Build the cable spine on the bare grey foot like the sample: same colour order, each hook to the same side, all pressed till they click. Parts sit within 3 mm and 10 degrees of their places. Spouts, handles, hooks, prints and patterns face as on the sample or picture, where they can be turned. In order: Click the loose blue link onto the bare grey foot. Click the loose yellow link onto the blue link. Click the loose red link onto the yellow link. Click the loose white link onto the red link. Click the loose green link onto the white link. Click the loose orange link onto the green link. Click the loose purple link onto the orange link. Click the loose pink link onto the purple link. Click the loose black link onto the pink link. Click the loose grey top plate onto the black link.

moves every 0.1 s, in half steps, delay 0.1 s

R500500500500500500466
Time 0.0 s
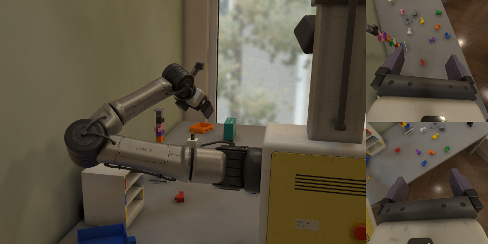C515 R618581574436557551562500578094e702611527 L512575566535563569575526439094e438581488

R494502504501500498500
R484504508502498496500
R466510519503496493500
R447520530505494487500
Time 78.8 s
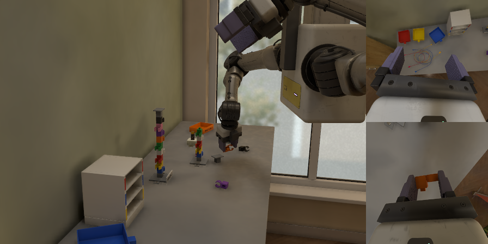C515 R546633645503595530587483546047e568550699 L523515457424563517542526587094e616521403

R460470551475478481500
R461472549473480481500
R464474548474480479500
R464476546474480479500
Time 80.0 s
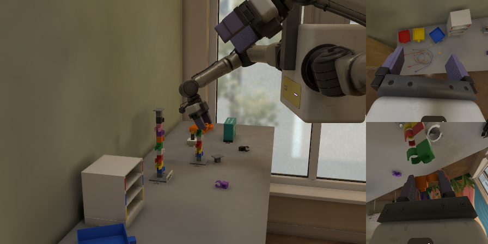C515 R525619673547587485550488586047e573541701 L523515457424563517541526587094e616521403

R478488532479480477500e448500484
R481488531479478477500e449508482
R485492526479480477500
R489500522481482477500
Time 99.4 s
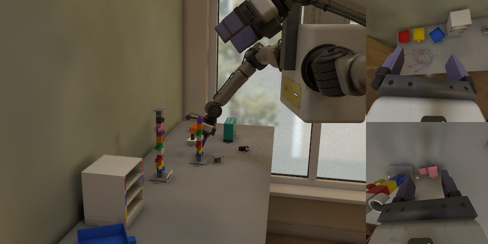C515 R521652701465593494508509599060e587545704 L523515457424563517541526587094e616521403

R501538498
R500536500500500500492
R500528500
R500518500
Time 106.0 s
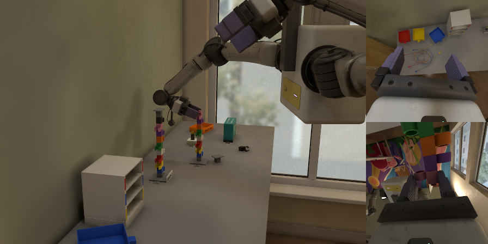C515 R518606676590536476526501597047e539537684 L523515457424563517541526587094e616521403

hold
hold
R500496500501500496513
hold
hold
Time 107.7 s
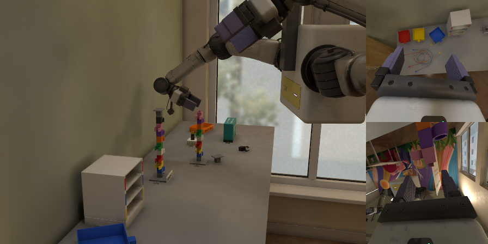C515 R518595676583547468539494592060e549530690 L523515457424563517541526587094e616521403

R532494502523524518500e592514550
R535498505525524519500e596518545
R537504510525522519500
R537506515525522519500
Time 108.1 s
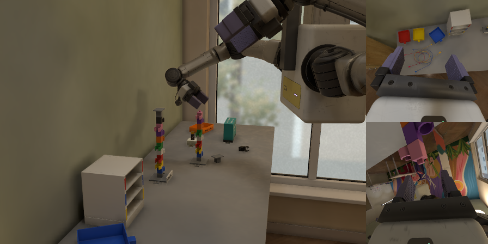C515 R526595677567565465557484580060e568533700 L523515457424563517541526587094e616521403

R536508517527522517500
R538510517529520518500
R537512519529518518500
R537514521528518516500
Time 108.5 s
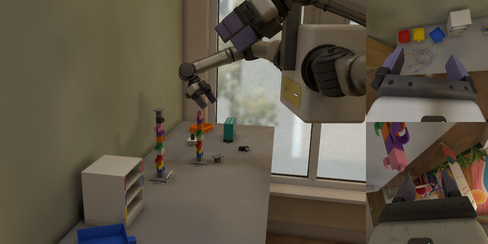C515 R534597681552580472571477566060e586536704 L523515457424563517541526587094e616521403

R536514523529520514500
R536516523531518515500
R540518525531518515500
R539520526531518515500
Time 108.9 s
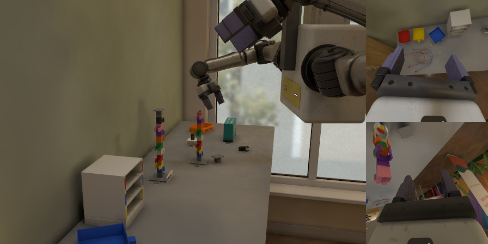C515 R541600686541589483581472552060e601541705 L523515457424563517541526587094e616521403

R539522526533516515500
R538522528533516513500
R538524528532518513500
R538526528532518511500
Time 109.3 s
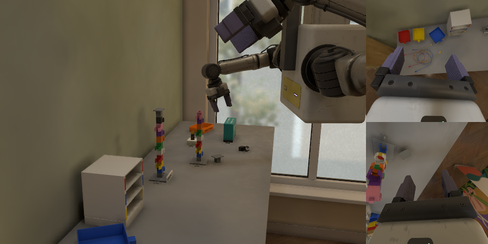C515 R549605692531595501589471534060e615546703 L523515457424563517541526587094e616521403

R537526530532516511500
R537528530532516511500
R537530530533518509500
R539532531533520509500
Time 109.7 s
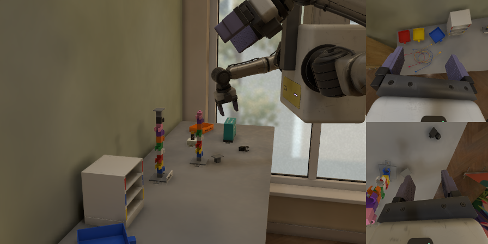C515 R559612699524594523595472512060e624547701 L523515457424563517541526587094e616521403

R537534532533520509500
R537534530533520509500e515488495
R536536529532520506500e501474503
R535538531533522504500e484468509
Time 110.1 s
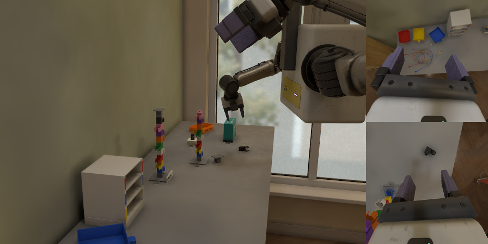C515 R566619705524589539597477494060e628544700 L523515457424563517541526587094e616521403

R532542532531522504500e467468513
R531544530531524504500e451474515
R530546527530526501500e435480517
R526548526528526500500e427490516
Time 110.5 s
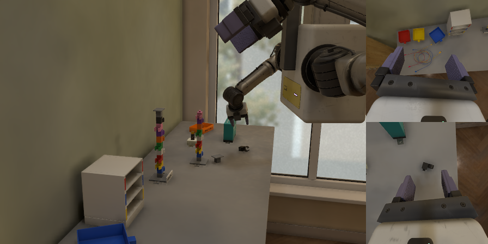C515 R573630712532577555594483469060e618539703 L523515457424563517541526587094e616521403

R524552527529526499500e417502514
R523554524527528496500e409514511
R520554521526530495500e408524504
R516554519522528494500e415534498
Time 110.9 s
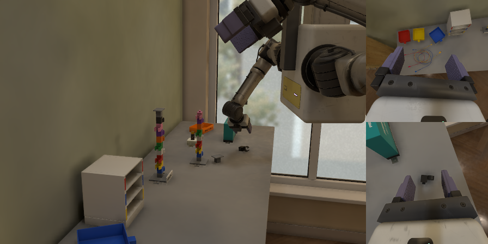C515 R578640717544566561586489450060e600541705 L523515457424563517541526587094e616521403

R511548515517524494500e432538492
R509538510513520494500e451534493
R507522505508512497500e474526494
R501510503503506497500
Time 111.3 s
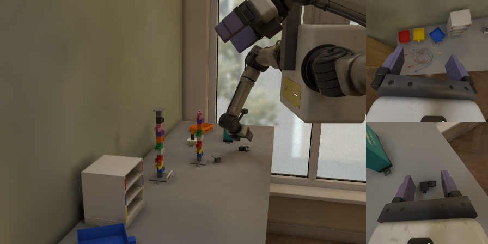C515 R579648719555558560578491438060e588548703 L523515457424563517541526587094e616521403

hold
R499500502
hold
hold
R500506500
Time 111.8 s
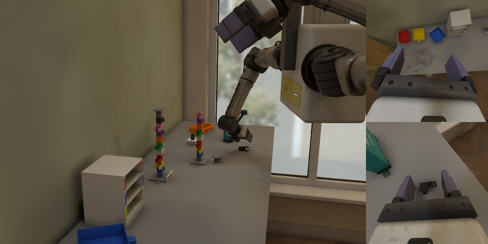C515 R580648719556557560577491437060e588549703 L523515457424563517541526587094e616521403

R498512499
R499524497
R499534497
R499538497
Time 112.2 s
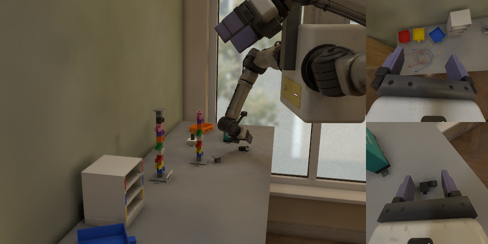C515 R579653719556557560577491437060e585552702 L523515457424563517541526587094e616521403

R500536500500500500492
R500528500
R500518500
hold
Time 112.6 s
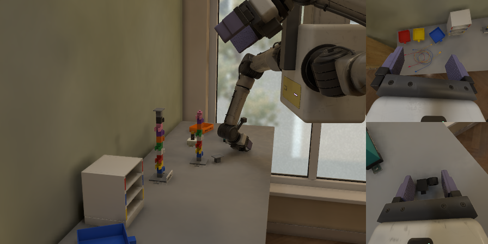C515 R580659719556557560577491437056e581557701 L523515457424563517541526587094e616521403

R500502500499500502492
R500500500
R500500500500500500492
hold
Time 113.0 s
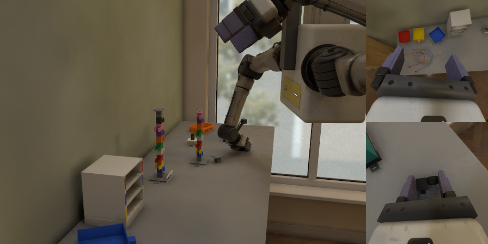C515 R579660719556557560577491437047e581557701 L523515457424563517541526587094e616521403

R500500500500500500492
hold
R500492500
R500482500500498500500
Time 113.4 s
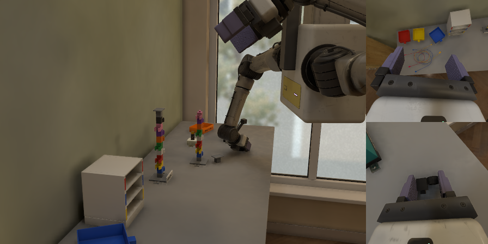C515 R579659719556557560577491437047e581556701 L523515457424563517541526587094e616521403

R497468501497492501500
R495458502495488502500
R493454501493480501500
R489456500490474503500
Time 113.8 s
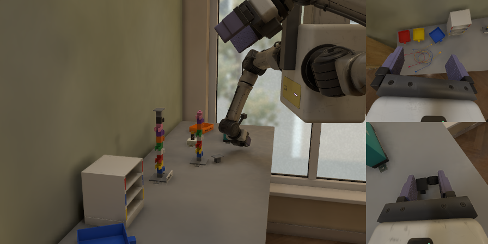C515 R578650719548561564584489447047e588549703 L523515457424563517541526587094e616521403

R486460499487470501500
R482462497485466500500
R480462496481466499500
R479462494480468496500
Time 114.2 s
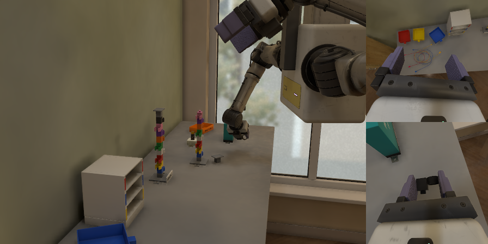C515 R575642719534568565593485467047e598541705 L523515457424563517541526587094e616521403

R477464493479468494500
R473464491477470493500
R474462490475472492500
R473462487473472491500e545480496
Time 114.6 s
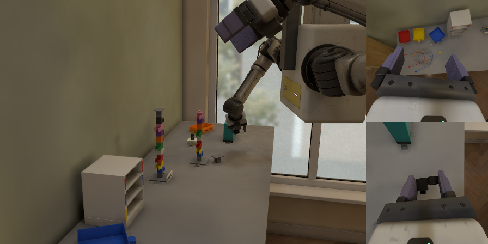C515 R569634717524577559597476492047e607535704 L523515457424563517541526587094e616521403

R471462486471474491500
R470462484471474491500
R468462483471476491500
R467462480472476489500
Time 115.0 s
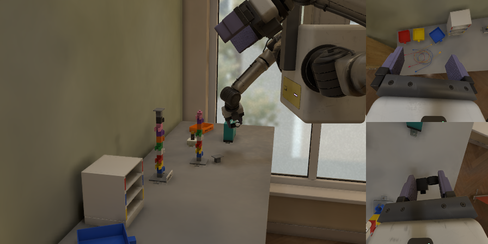C515 R563626713519587546594471516047e614532703 L523515457424563517541526587094e616521403

R465462480470476488500
R463462479470476488500
R462460476470478488500
R460460475469478485500
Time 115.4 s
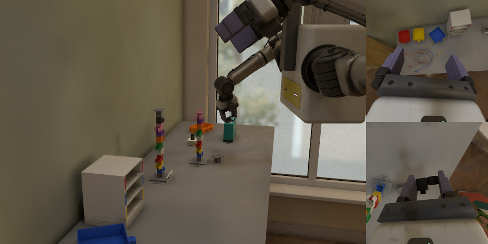C515 R554616708521594527586469541047e614531703 L523515457424563517541526587094e616521403

R460462475469478485500
R458462475470478488500
R457460472470478488500
R456460470471478486500
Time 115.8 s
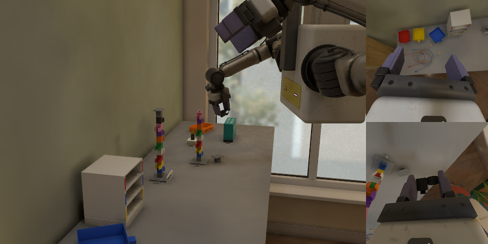C515 R546609703526596512576472559047e609533704 L523515457424563517541526587094e616521403

R454460471471478486500
R454462471471478486500
R452464468473476487500
R449464467473476487500
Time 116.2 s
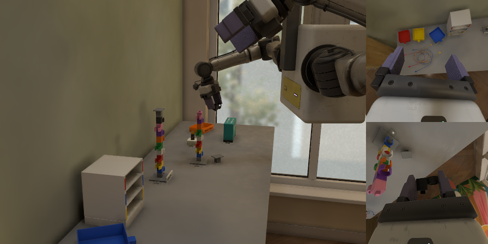C515 R536601696535594497562479576047e599536705 L523515457424563517541526587094e616521403

R448468464473474487500
R446472463474474485500
R447480461475474486500
R451492461477472487500
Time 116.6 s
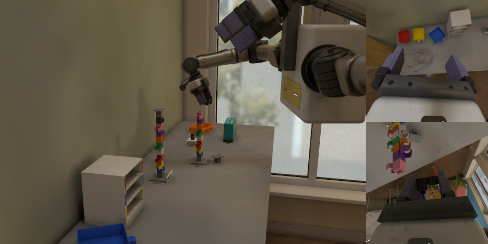C515 R525595688546588487544490589047e584540704 L523515457424563517541526587094e616521403

R462508465481474488500e434512487
R473522472483478489500
R485526483488482493500
R494526493493488495500
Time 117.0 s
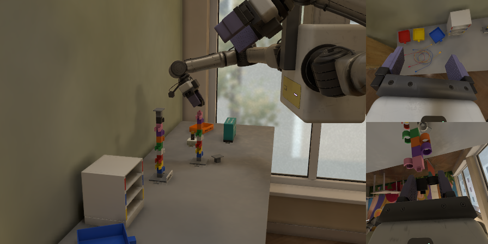C515 R519598682555582485528499596047e572543701 L523515457424563517541526587094e616521403

R499516497496494499500
R500506500
hold
hold
hold
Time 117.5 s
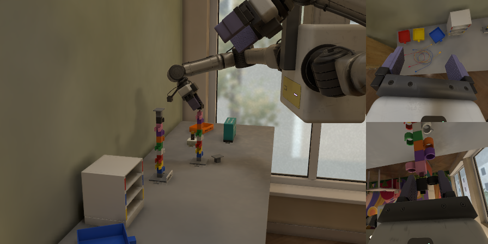C515 R518600682556581485525501597047e571544700 L523515457424563517541526587094e616521403

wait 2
R500504500
R500508500
R500510500
R500510500
R500510500
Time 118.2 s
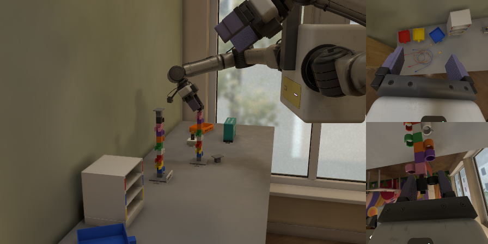C515 R518602682556581485525501597047e571544700 L523515457424563517541526587094e616521403

R500510500
hold
R500502500
R500502500
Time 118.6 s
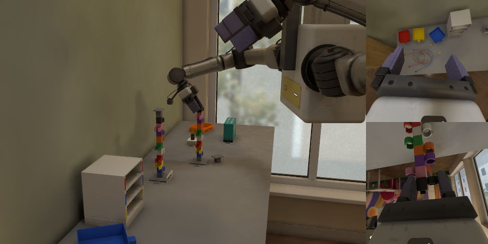C515 R518603682556581485525501597047e571545700 L523515457424563517541526587094e616521403

hold
R501506498
R506520496503500503500
R509532495506500507500
R511534494
R511532494
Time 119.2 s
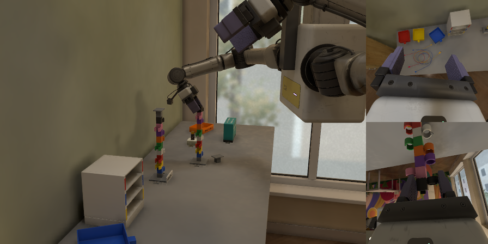C515 R518603682555582485525500597047e571545700 L522515458424563517541526587094e616520403

R506516496502500501500
R503500499499500497500
R501496498
hold
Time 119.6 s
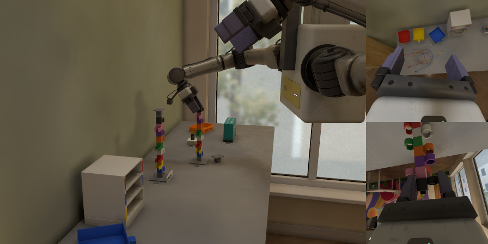C515 R518603682556582486525500597047e571545700 L523515457424563517541526587094e616521403

hold
R500496500496500499513
hold
hold
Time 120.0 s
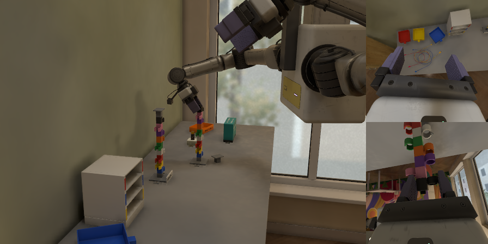C515 R518603682555582485525500597050e571545700 L523515457424563517541526587094e616521403

hold
R500500500499500497500
hold
R500500500
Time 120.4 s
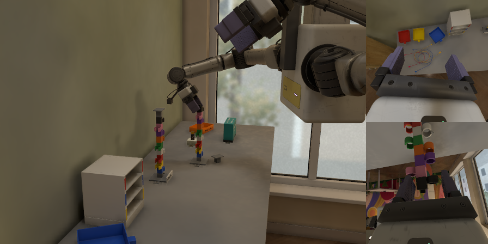C515 R518603682556581485525501597060e571545700 L523515457424563517541526587094e616521403

R497494501
R496484500501502503500
R496470500501504507500
R500460500501506509500
